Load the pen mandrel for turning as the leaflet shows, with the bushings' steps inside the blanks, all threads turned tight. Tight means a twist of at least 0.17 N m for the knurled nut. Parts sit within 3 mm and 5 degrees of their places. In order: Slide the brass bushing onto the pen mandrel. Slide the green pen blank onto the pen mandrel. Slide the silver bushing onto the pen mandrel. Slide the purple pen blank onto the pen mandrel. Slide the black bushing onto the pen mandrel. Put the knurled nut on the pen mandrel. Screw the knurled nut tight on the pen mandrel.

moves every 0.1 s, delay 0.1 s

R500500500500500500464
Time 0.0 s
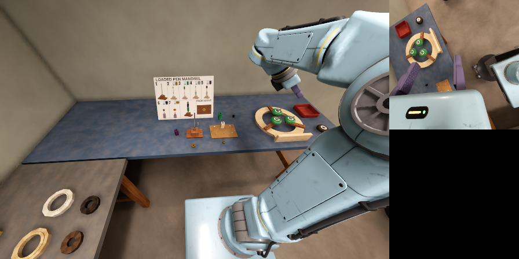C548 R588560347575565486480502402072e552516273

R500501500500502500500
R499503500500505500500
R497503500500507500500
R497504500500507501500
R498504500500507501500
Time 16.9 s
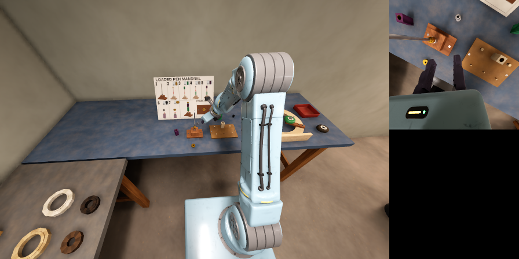C548 R519636400467587537574500567036e537535324

R536506535500512500500
R538507536500512500500
R538507535500511500500
R536509535501511499500
R531516533501511499500
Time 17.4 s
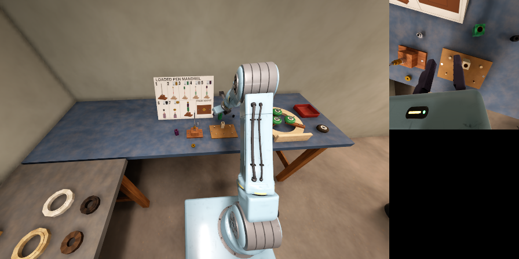C548 R540640420475587543587501549036e539545336

R525522530500510500500
R515522522500506500500
R505518512
R500510505
hold
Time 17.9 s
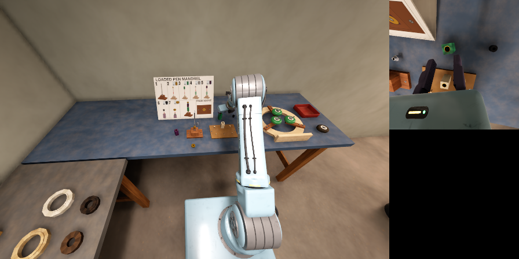C548 R551650433482587546593500537036e541558347

hold
hold
R497511504
R495521508
R495522509500499500500e504516510
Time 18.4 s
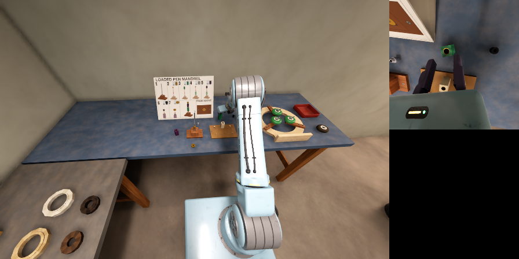C547 R550652435482587546593500537036e541560348

R495516507e504513508
R496511505
R496508503
hold
hold
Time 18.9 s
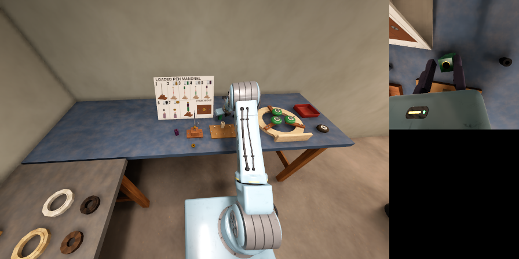C548 R548661438481587546593500537036e542566352

R500500500500500500464
hold
hold
hold
hold
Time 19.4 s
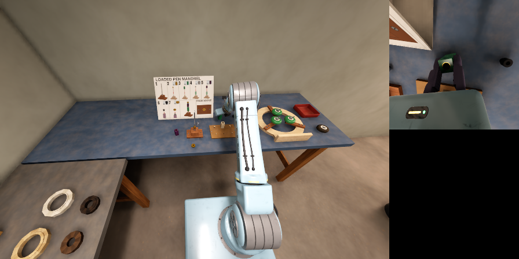C548 R548661438481587546593500537022e542566352

hold
hold
hold
R499487499
R498474497
R492466492500502500500
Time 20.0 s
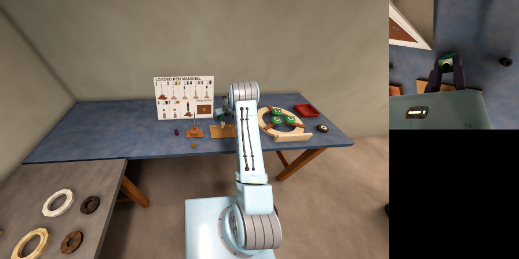C548 R547659438481587546593500537021e541565351

R485466486500503500500
R478466480500504500500
R473466474500505500500
R469467472500506499500
R469467471499506499500
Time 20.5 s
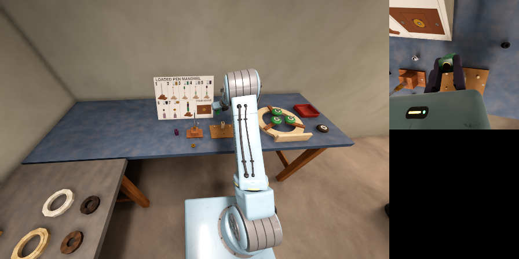C548 R538640429484586548595500532021e532549339

R470468472499506500500
R471468472500506500500
R469467472500506499500
R469467472500506499500
R470467472499506500500
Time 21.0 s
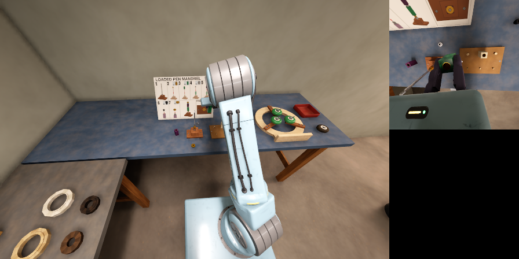C548 R521622413489587549598500521021e516536319

R470467471499506500500
R469470472500506499500
R470476473500505499500
R477489480500504500500
R487502488500503500500e483503488
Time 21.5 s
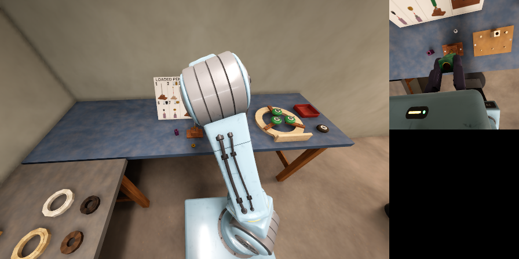C548 R505605397494587550599500511021e506528297

R494505496e486504495
R497502498e494502499
hold
hold
R498503508
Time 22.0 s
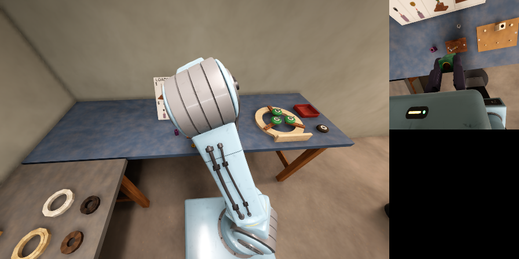C548 R501606394496587550600500508021e501529294

R497506514
R497510511
R499513503501500500500
R500519500
R500528500
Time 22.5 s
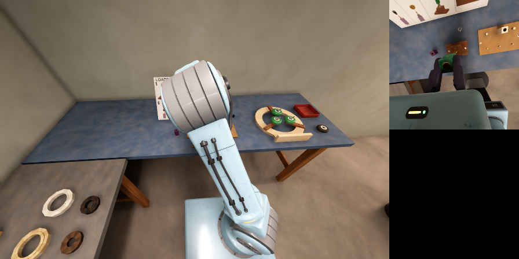C548 R500610398496586550600500508021e499532298

R500534500
R501536500
R500537500
R500537500
R500531500e509506520
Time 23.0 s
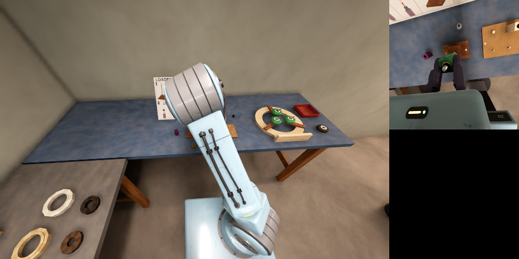C548 R500629398496586550600500508021e498536307

R500524499e510505517
R500515499e507503511
R500510499e505502508
R500508500e504502507
R500508500e504503506
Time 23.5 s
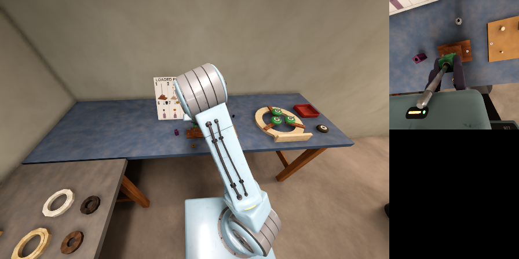C548 R500641398496586550600500508021e502539315

Re503502503
hold
hold
R501502500499500500515
R502501500
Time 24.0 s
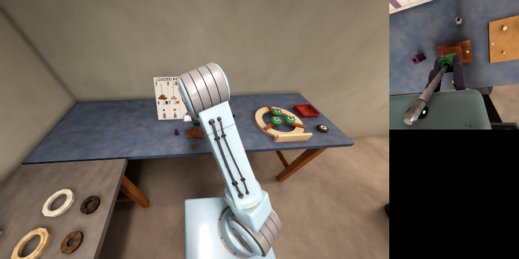C548 R500642398496586551600500508021e503539316

R502500501
hold
hold
hold
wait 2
R501485498
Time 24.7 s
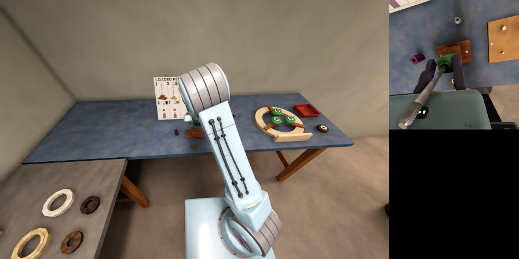C548 R501642398496587550600500508036e503539316

R501470494
R500464485
R502468479
R505478477500498500500
R509492481500495500500
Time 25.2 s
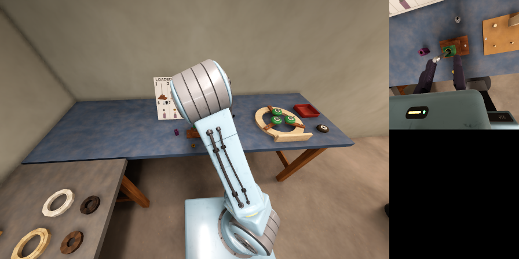C548 R501628392495586550600501508036e501533303

R512503494499490500500
R514507505499485500500e529496517
R516509512500482500500e525501523
R517511515500482500500e525505526
R516512518499481500500e525508528
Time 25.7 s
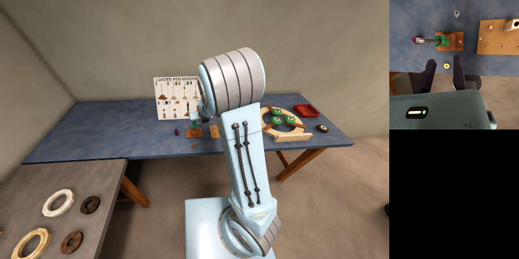C548 R508629390485587547596500529036e515529306

R514512518499481500500e522511528
R511512519499481500500e518513528
R508512520500481500500e514515527
R504513521500481500500e512517528
R500513521499482500500
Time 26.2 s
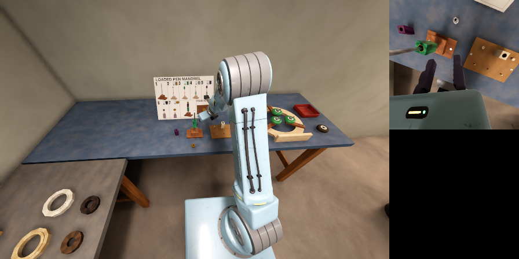C548 R515636401471588538579500561036e525535322

R497513523499481500500
R495513524500481500500
R493514524500482500500
R492516522500482500500
R491519520500484500500
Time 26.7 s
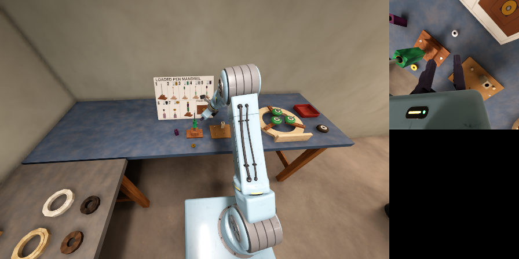C548 R513643413460588525553500585036e529547337

R491521517500487500500
R492521512500493500500
R493521507500498500500
R496514504
hold
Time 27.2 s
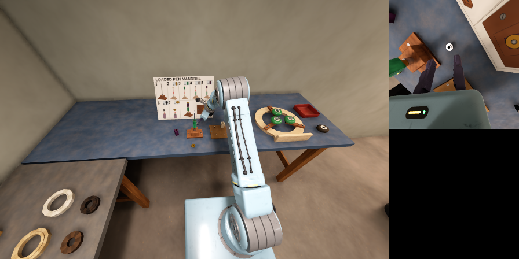C548 R509654421456589516535500594036e529560348

hold
hold
hold
R496508500
R493516501
R491520502
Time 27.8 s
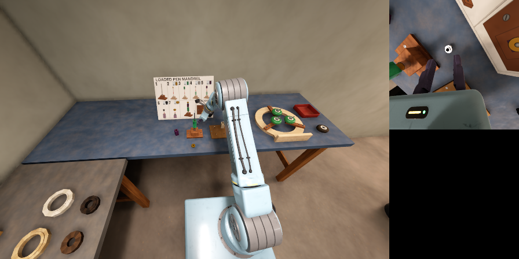C547 R508657422456588517536500593036e528562349

R492518502
R493514500
R494510500
R496506499
R497504499
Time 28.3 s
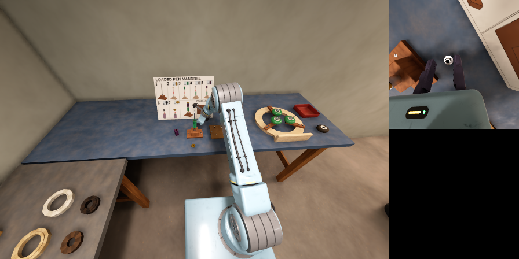C548 R504665422456588517536500593036e527568352

hold
hold
R500500500500500500464
hold
hold
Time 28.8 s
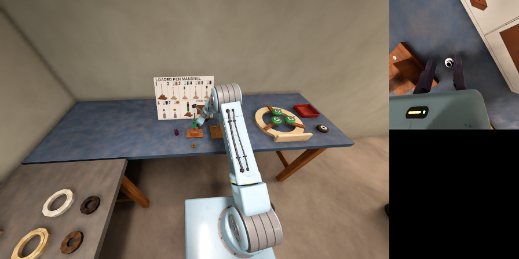C548 R503667422456588517536500593036e526568352

hold
hold
hold
hold
hold
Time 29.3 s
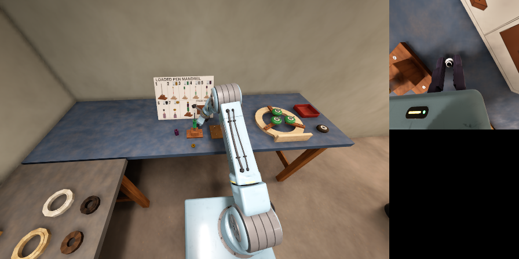C548 R503667422456588517536500593016e526568352

R500485500
R500469500
R500458500
R501456500
R502454494
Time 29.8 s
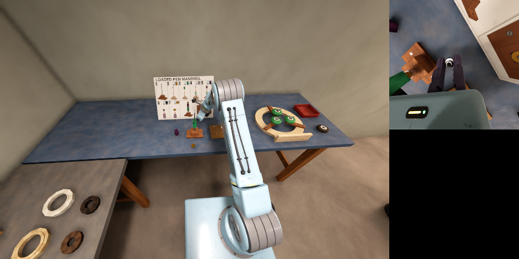C548 R503653422456588517536500593016e526562348

R503454486
R505458477
R508461469
R508462465
R507462465
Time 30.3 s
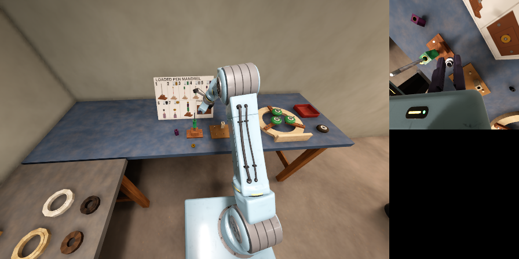C548 R506629410456588517536500593016e527544334

R499462469
R491464474
R485476487
R483488499
R488496503
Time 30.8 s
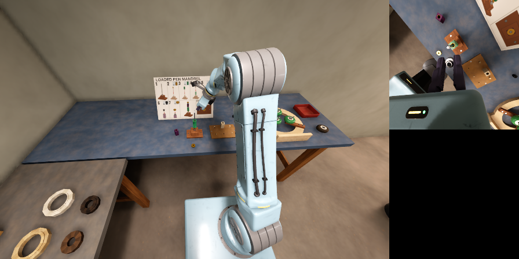C547 R503612398456588517536500593016e528531316

hold
hold
hold
R495503502
R490507503
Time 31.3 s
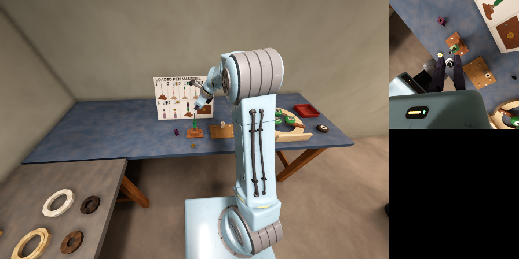C548 R500611398456588517536500593016e527531316

R491508502
R496508501
R499508500
R500507500
R500504500
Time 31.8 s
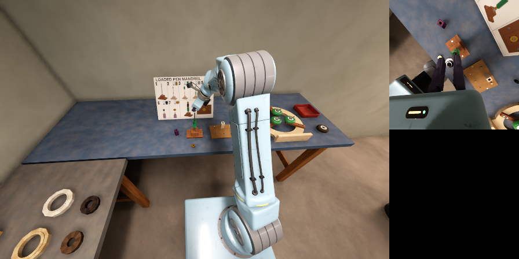C548 R497616399456588517536500593016e525533318

hold
hold
hold
R500513500
R500527500
R500534501
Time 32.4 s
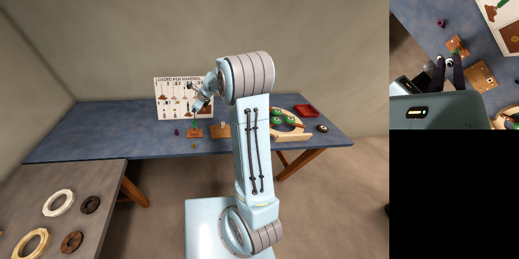C547 R497618399456588517536500593016e525534320

R500532500
R500526500
R500518500500501500500
R500512500
R500510500
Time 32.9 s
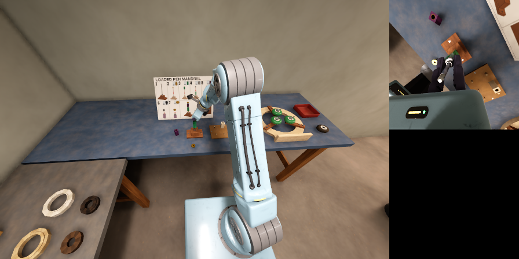C548 R497634399456588517536500593016e524539326

R500505500
R500503500
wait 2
R500502502500500500519
R501501503
R501500503
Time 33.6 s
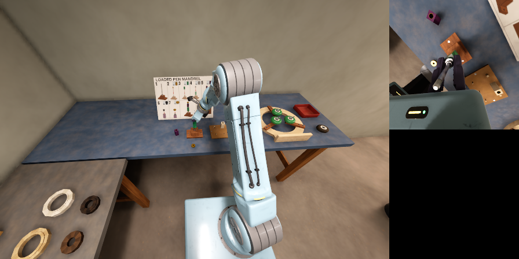C547 R497636399456588517536500593017e524539327

hold
hold
hold
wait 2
R501486499
R503471499
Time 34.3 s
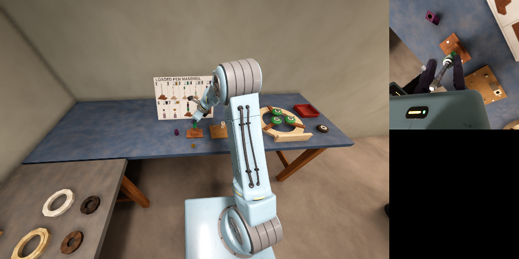C548 R497635400456588517536500593036e524540327

R505461498
R504460498
R499468498500502499500
R494482497499506499500
R486500496499512499500
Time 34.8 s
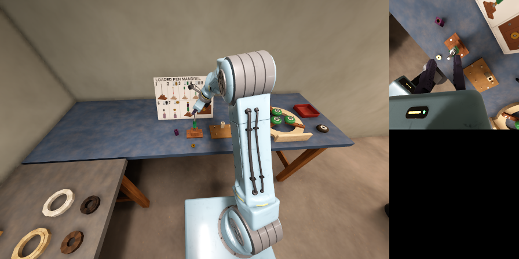C548 R498617399457589518539500592036e525533319

R481516495500516499500
R477526494500518499500
R476529494499519498500
R475530494499519498500
R474531494500518499500
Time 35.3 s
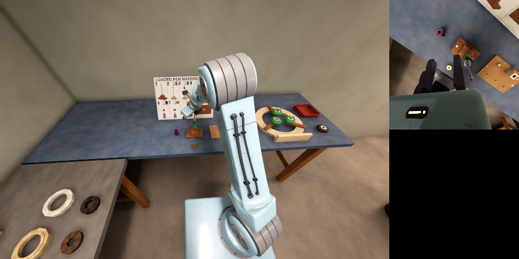C548 R487627396466590529566500575036e515534315

R476532494500518499500
R477533495500518499500
R480534498500516499500
R484533500499513499500
R489527502500507500500
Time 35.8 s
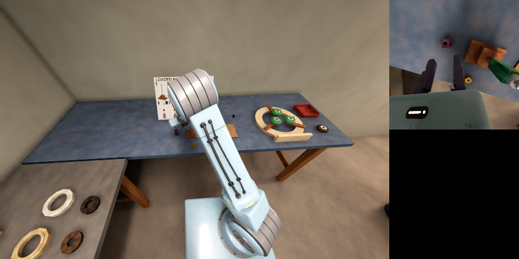C548 R474645394479590537586500550036e497542316

R494522502
R499513502500500500500
hold
hold
hold
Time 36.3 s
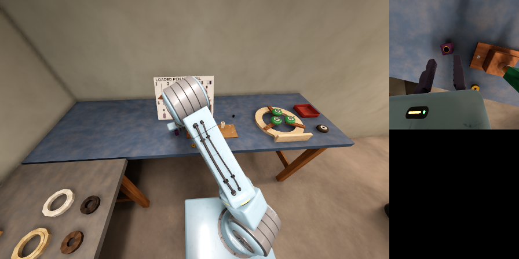C548 R472653394480590538588500547036e492548320

R497508503
R495516506500501500500
R495520508
R496518507
R496513505
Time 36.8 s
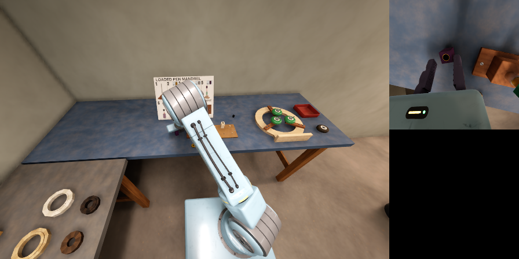C548 R470660397481590538589500546036e491552323

R496509503
R497506502
R498504501
hold
hold
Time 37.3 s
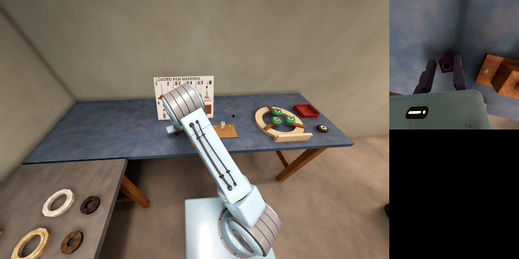C548 R468664398480590538589500546036e490556326

R500500500500500500464
hold
hold
hold
hold
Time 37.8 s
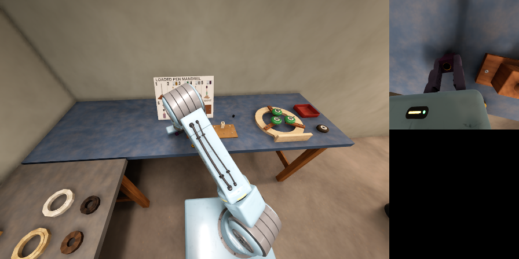C548 R468664398480590538589500546021e490556326

hold
hold
hold
R501487500
R502473499500501500500
R508464496500503500500
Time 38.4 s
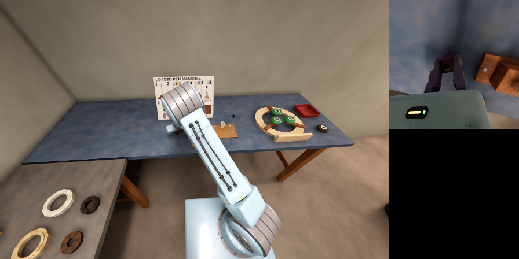C548 R469660398480590538589500546021e490555325

R516462493500506500500
R524460490500509500500
R529458487500511500500
R532457486500511499500
R532459487500511499500
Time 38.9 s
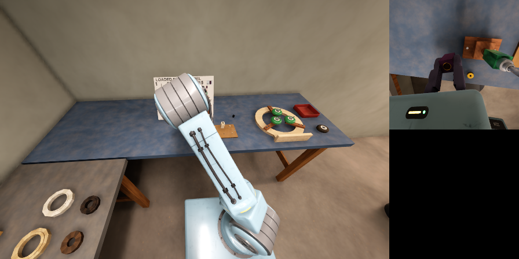C548 R480638393485590541594500533021e491542310

R532459487500511499500
R533457488499511500500
R532457495499512500500
R528460505500512499500
R517473514500508499500
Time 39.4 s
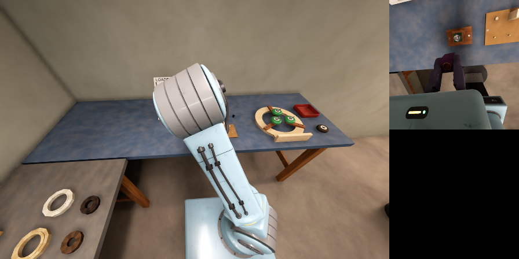C548 R498615388494590542599501512021e497532295

R507487519
R502496514
hold
hold
hold
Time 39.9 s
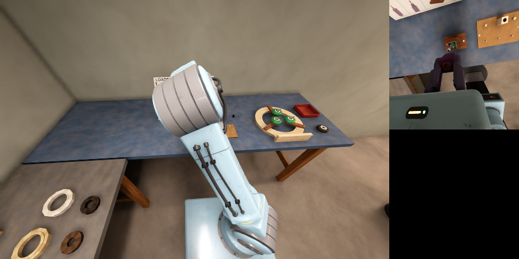C548 R501609394497590543600500508021e496533297

R498503507
R496506513501499500500
R497510511
R499512504
R500519500
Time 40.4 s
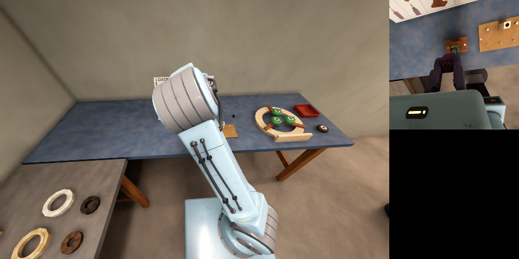C548 R500612398496590543600500508021e495535300

R500527500e500505511
R500527500
R501523500
R500516499
R500511500
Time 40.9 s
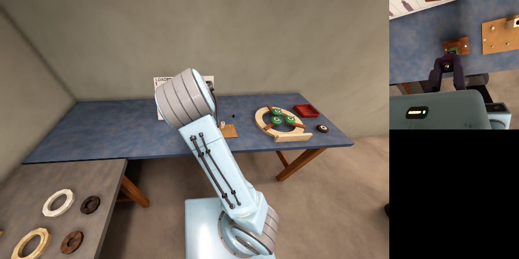C548 R500625398496590543600500508021e494538305

R500508500
R500508500
R500505500
hold
hold
